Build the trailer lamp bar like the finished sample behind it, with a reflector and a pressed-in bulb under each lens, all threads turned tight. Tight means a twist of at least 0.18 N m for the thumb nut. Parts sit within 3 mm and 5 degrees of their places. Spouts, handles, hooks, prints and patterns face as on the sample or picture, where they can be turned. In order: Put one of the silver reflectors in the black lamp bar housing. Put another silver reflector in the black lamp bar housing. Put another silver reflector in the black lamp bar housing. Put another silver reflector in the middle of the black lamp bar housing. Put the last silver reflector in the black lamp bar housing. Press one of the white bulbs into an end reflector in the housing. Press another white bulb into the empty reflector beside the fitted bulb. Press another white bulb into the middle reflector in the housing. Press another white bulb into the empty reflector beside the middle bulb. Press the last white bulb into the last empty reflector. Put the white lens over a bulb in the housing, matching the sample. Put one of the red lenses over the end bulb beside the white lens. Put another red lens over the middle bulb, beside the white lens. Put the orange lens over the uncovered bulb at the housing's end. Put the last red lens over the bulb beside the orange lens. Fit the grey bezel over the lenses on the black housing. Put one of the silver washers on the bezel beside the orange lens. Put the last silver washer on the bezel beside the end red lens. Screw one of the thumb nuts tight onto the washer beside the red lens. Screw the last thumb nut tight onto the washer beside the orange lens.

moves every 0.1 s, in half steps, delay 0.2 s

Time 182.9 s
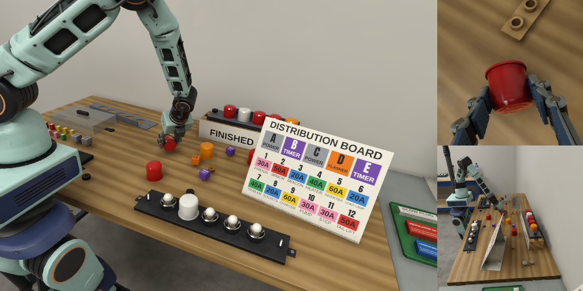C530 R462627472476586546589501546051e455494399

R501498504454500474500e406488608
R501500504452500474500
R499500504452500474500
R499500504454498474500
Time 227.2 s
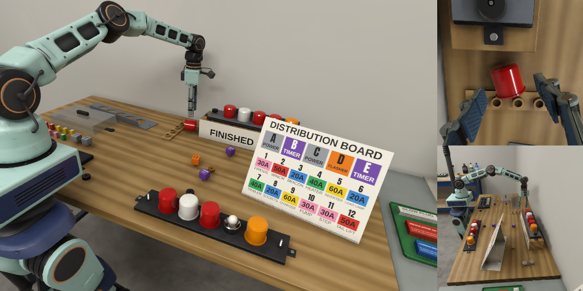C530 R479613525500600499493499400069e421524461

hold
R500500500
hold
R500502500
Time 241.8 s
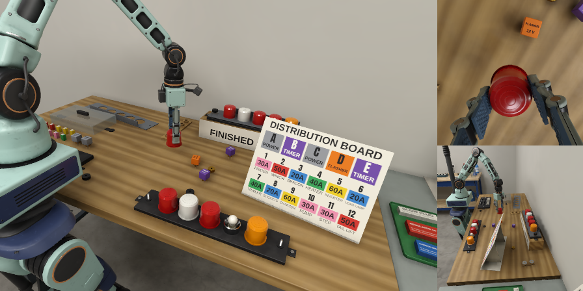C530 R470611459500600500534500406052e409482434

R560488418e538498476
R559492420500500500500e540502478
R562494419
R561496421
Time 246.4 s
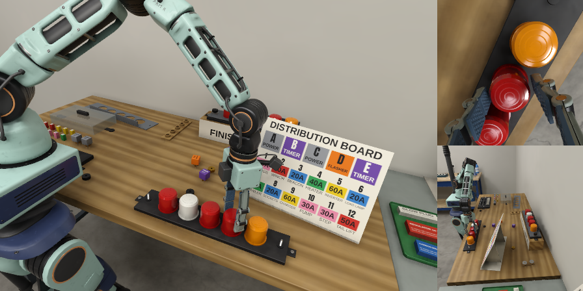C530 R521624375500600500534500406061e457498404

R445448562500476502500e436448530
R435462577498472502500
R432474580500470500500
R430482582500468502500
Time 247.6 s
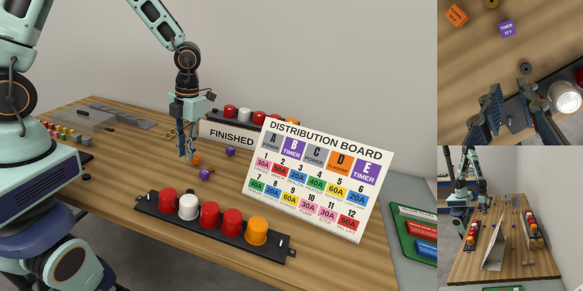C530 R484605419500600500579500439024e419473413

R430500582502470502500
R430500584500468502500
R430500582500468500500e467502519
R430500584502468500500
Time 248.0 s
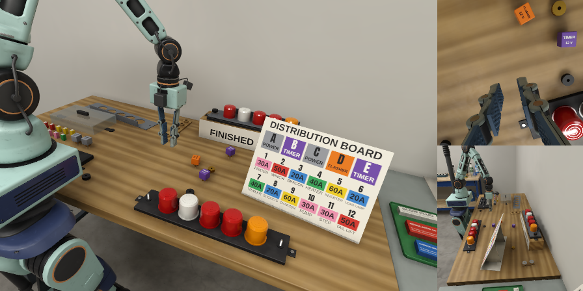C530 R466604440500600500593500462024e410471414

R432500582502470502500
R432500582500470502500
R430500584500468500500
R427500586502468500500
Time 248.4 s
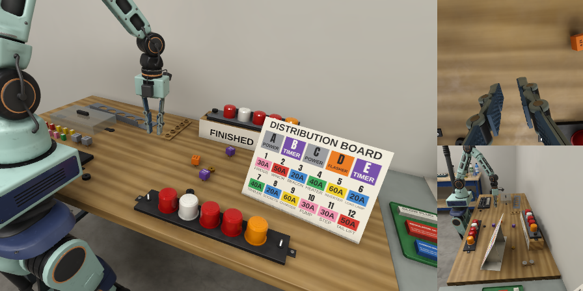C530 R451604458500600500599500486024e404472419

R432500582502470502500
R432500584502468502500
R432500582502468500500
R428500584502468500500
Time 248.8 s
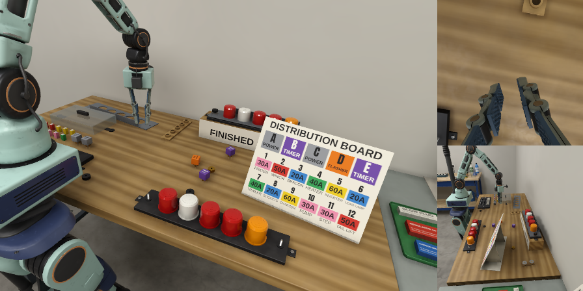C530 R437604475500600499600500507024e399474425

R430502582500470500500
R430502584500470500500e475528543
R429500586502468502500e475530543
R430500584502468502500
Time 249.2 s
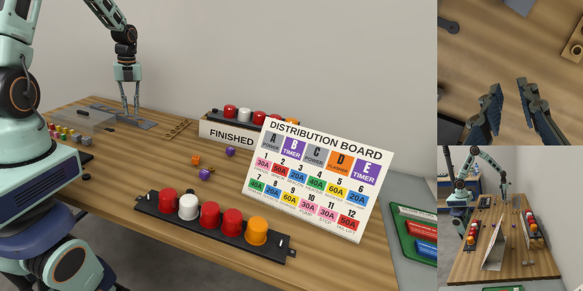C530 R419604496501600499594500534024e394479433

R430502584502468500500
R430506584502468500500
R429508586502468500500
R432510584502470500500
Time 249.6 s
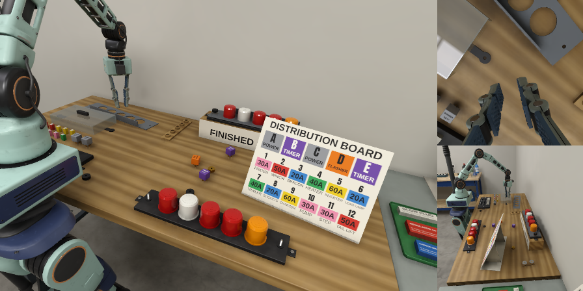C530 R403605515500600499583500556024e389486443

R432514582502470500500
R430522582502468502500
R434532581502470500500
R442544574502474500500
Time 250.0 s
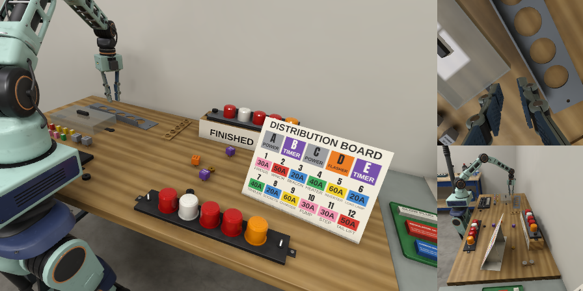C530 R390606531500600499570500572024e384499454

R452554559502480500500
R470550538502486500500
R489536516
R497518506
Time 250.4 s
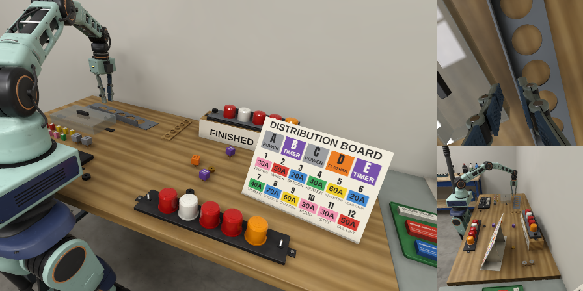C530 R375616549501600499551501586024e380520466

hold
hold
hold
R502514498
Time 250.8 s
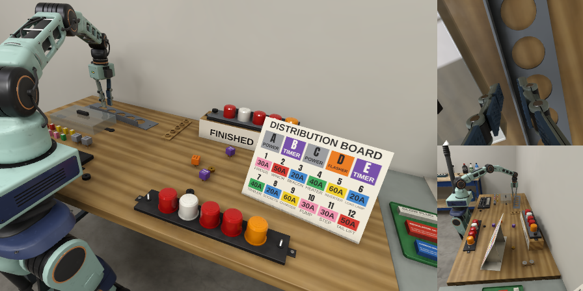C530 R373621551501600499549500587024e379525468

R501528496
R501536496
R500536498
R500532500
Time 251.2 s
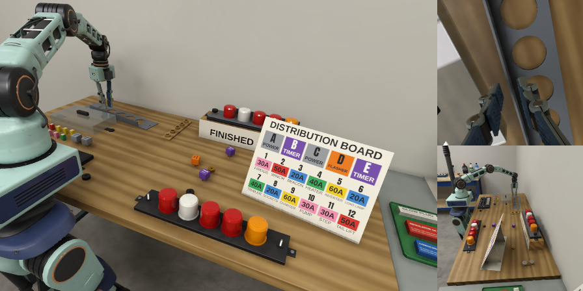C530 R373624550500600500549500587024e379526468

R500526500
R500514500
hold
hold
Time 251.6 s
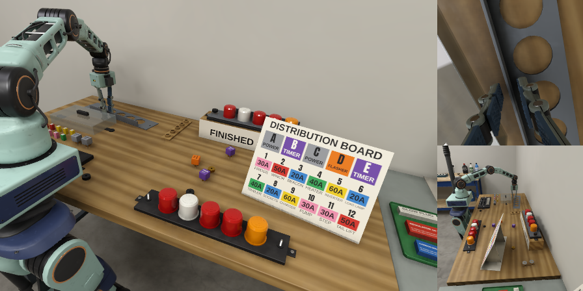C530 R373631550500600500549500587024e379529469

R500500500500498500476
hold
hold
hold
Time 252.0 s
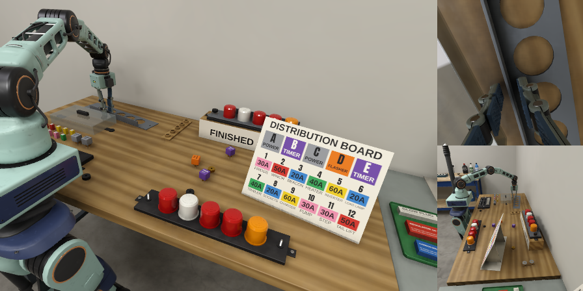C530 R373632550500600500548500588021e379529469

hold
hold
hold
hold
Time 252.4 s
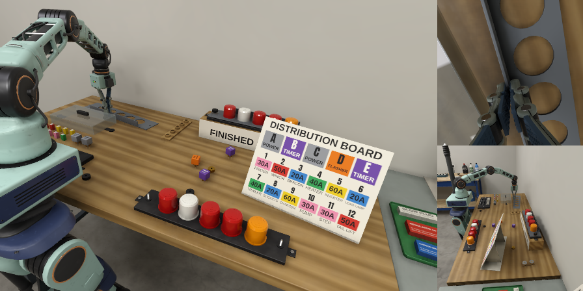C530 R373632550500600500548500588003e379529469

hold
hold
R500488500
R500476500
R502458500500502500500
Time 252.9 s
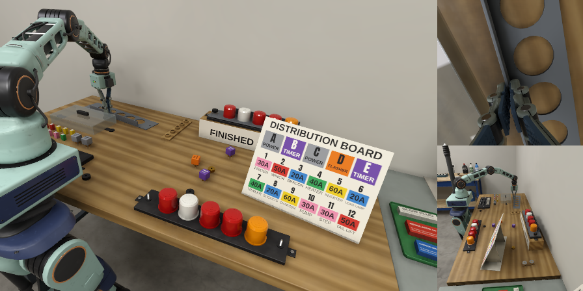C530 R373632550500600500548500588003e379529469

R505444497500504500500
R510432485500506500500
R518426477500510500500
R528432462500520500500e503424466
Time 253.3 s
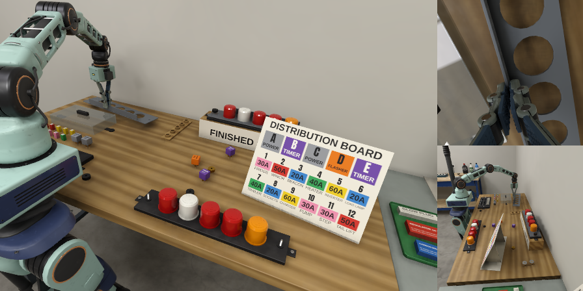C530 R374622549500600500550500586003e380524467

R539444449500530500500
R548464443498540498500
R557480438498550498500
R558494442498554500500
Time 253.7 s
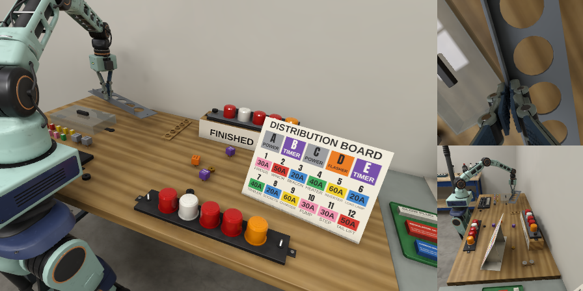C530 R379609542499600501562500578003e382507460

R557496446498554500500
R557498448498554498500
R559500451498556498500
R558500453498558500500
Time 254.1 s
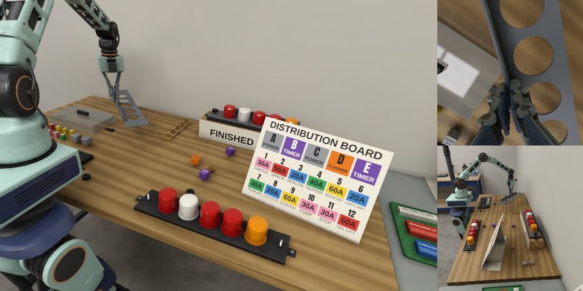C530 R394607528499600500590500543003e384495452

R560498455498556500500
R562498453498556498500
R562498453498556498500
R565498452498556498500e505486485
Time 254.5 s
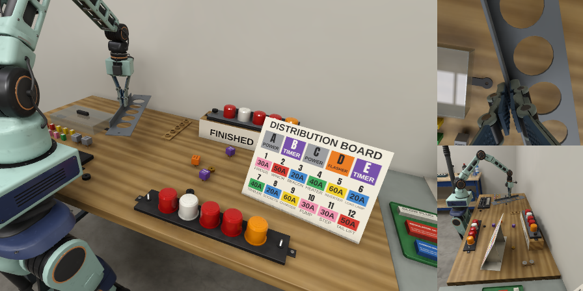C530 R405607519499600500600501505003e387490446

R565500452498554498500e506488487
R565500452500554500500e510488487
R567498448500556500500
R568498444498554498500
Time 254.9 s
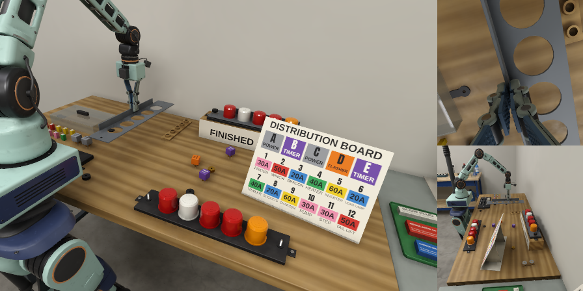C530 R421607507500600500591500458003e389486443

R566498444498552498500
R564498443498550500500
R564500441498548500500
R562500439498548500500
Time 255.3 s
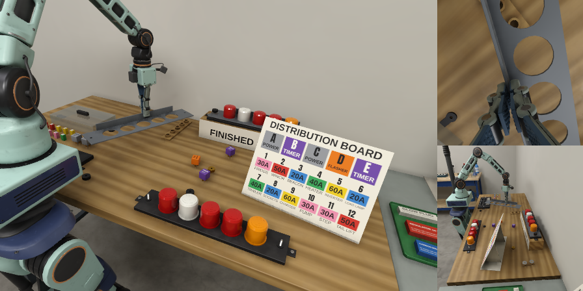C530 R436607494500600500565500424003e392483440

R561498439498546498500
R559498439498544498500
R557500436498542500500
R555500436500542500500
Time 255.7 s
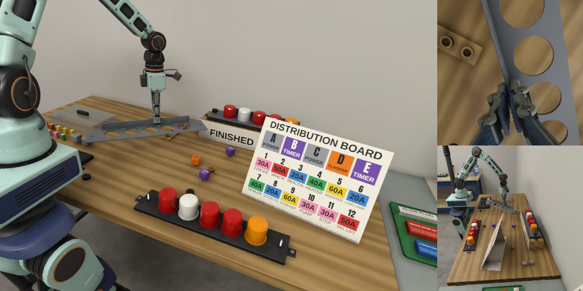C530 R450607481500600500534500406003e396482437

R555498434500540500500
R554498432498538500500
R554500432498536500500e521502497
R552500431498534500500e523502498
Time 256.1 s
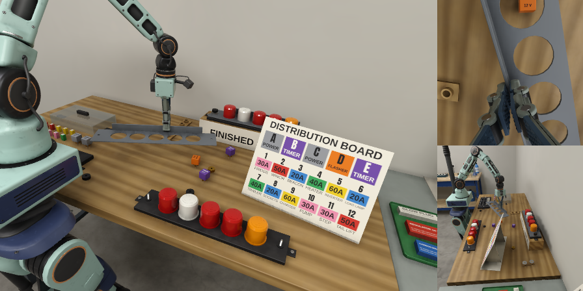C530 R462607466500600500503500400003e402481435

R550498431498532500500e527502494
R552498429500532500500e530502493
R550500429500528500500
R548500429498518500500
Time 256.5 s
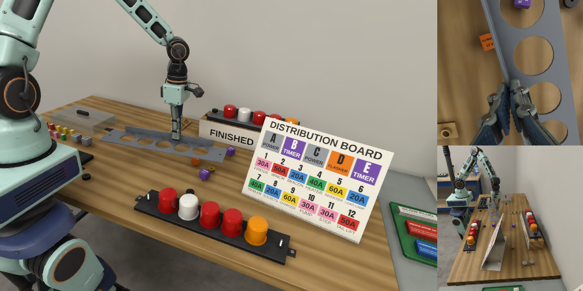C530 R474607451500600500476500403003e407481433

R548498431498510500500
R550498429
R550500429500502500500
R550500429
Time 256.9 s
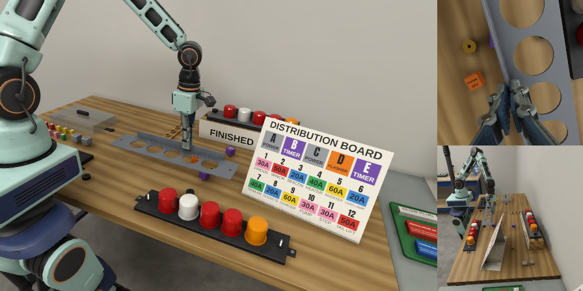C530 R484607437500600499464499407003e415482431

R550498429
R548500431
R548502431
R550504429
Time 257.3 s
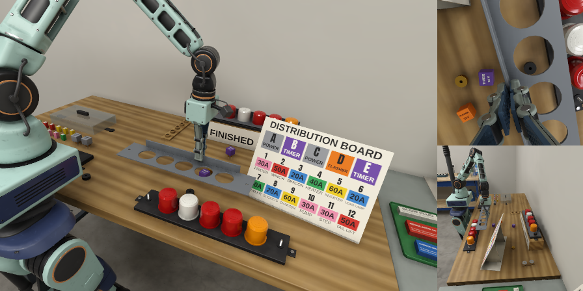C530 R495607420500600500464500407003e425483426

R550508429
R548510431500500498500e548524479
R545510434e546526479
R542512440
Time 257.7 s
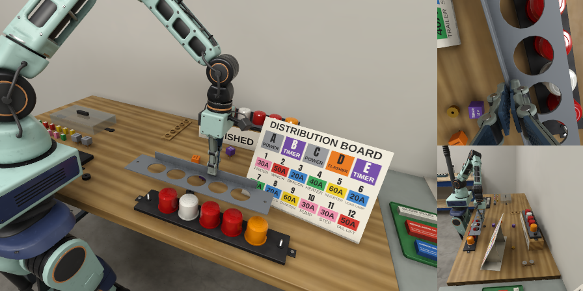C530 R507608403500600500464499407003e436487421

R534516451
R524514463
R516510476
R508506489
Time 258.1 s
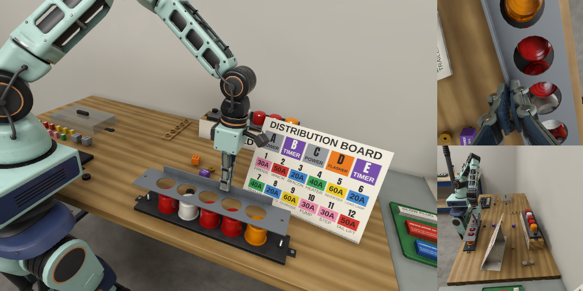C530 R515612390500600500464500407003e446492416

hold
hold
hold
R498506500
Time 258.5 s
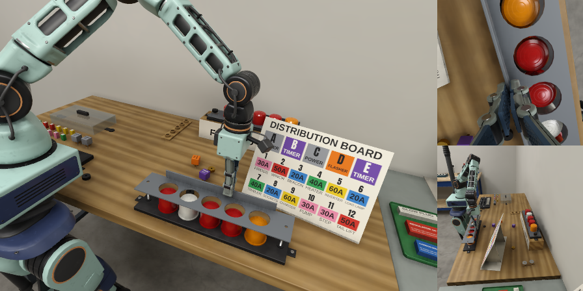C530 R517613388500600500464500407003e448494415

R496516499
R498526500
R500530500
R500532500
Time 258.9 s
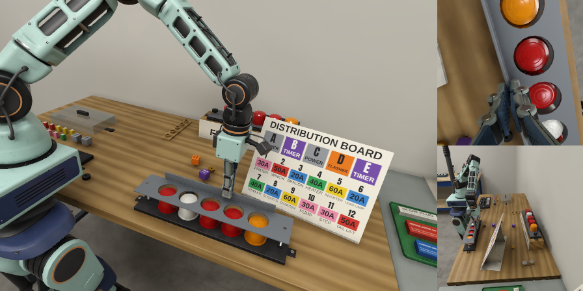C530 R516615388501600500464500407003e449494415

R500534498500500500500
R500530500
R498526502
R498520500
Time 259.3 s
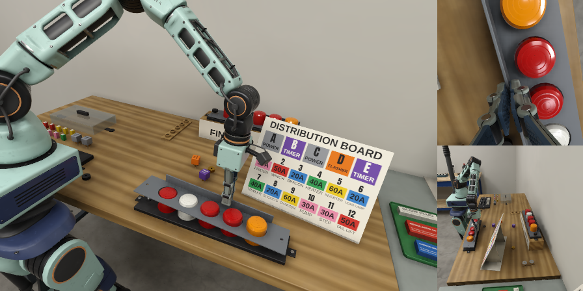C530 R517622388499600499464499407003e452498415

R498518500
R498516500
R498514500
hold
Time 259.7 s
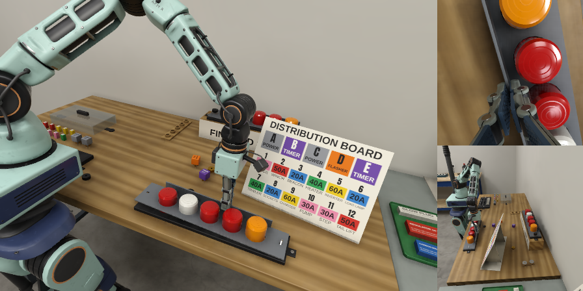C530 R517627388501600499464500407003e454500415

R500506500
R500502500
hold
R500502500502500502510
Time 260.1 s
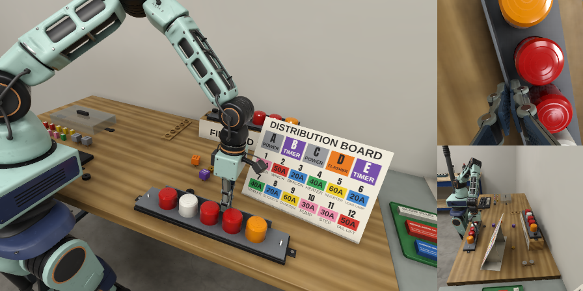C530 R516628388502600499464499407003e454501415

R500502500502500502506
hold
hold
R500500500502500502500
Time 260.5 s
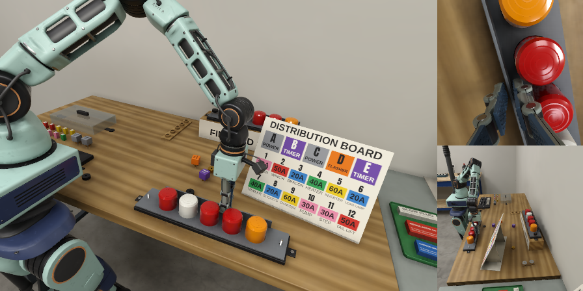C530 R516628388501600499464500407012e454501415

hold
hold
R500484500
R500468500
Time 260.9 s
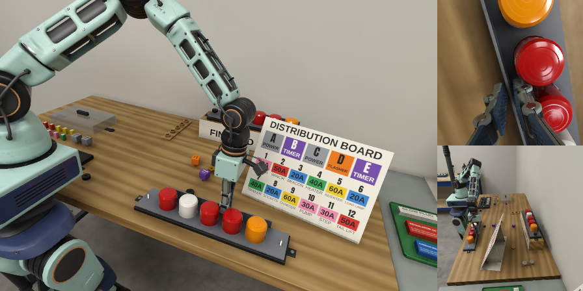C530 R516628388500600500464500407012e455501415

R500450500
R498440502
R493440507500498498500e466468509
R486450512498496498526e464470512
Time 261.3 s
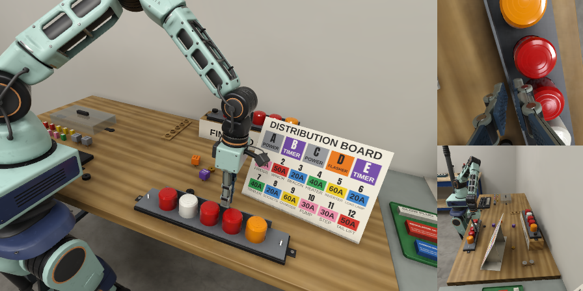C530 R516622388500600500464500407012e452498414

R474470520497496495500
R466488525497494493500
R468498523497494495500
R479500517498496498500
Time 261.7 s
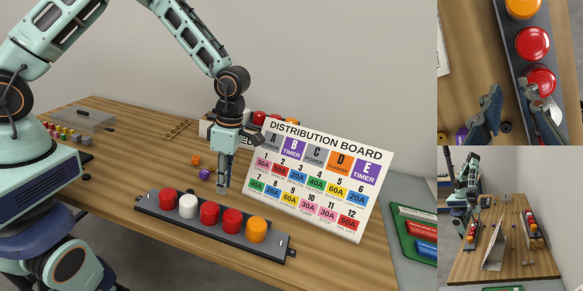C530 R512611392503600499467500406031e444490416

R492500509500498498500
hold
hold
hold
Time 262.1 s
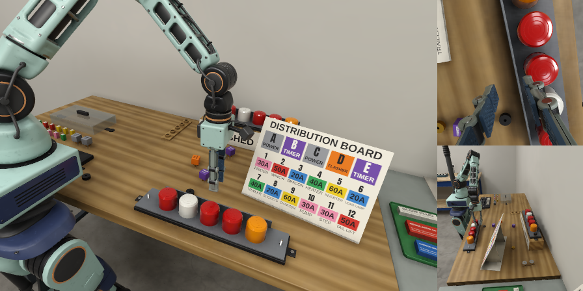C530 R508611395506600498469500405038e438487418

hold
B500498500
B499495500
B498491500
B498489500
B498487500
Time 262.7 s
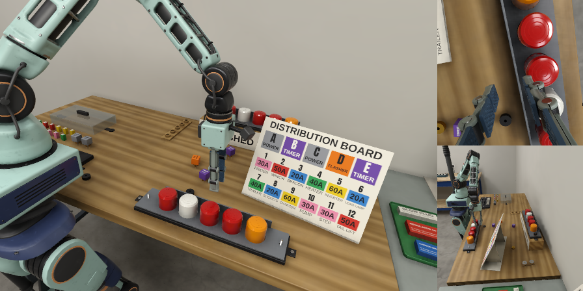C530 R509611394506600498469500405038e439487417

B498484500
B497481500
B497479500
B497477500
